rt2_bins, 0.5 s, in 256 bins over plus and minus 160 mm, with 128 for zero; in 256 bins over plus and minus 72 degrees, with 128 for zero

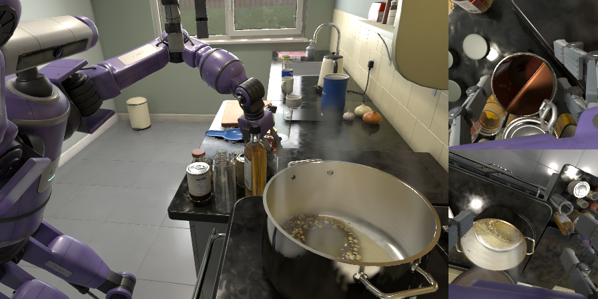R 474 -116 444, 0 0 -100, 0 100 0, 128. L 647 283 14, 17 22 -96, 79 -61 0, 92. Camera 556 -639 515, -4 88 -46, 100 2 -5

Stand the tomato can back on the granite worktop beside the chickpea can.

0 128 128 128 128 128 128 0 128 128 168 128 128 128 71
